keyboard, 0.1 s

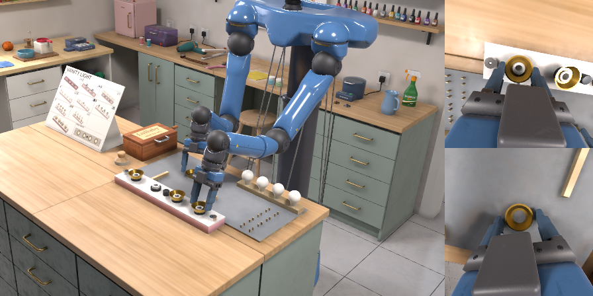R -74 969 1840, -11 94 -32, -95 0 33, 71. L -33 934 1537, -22 94 -26, -75 1 66, 57. Base. Camera 999, 2 43 90, 100 -4 0

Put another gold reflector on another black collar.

R> x19 L> z15
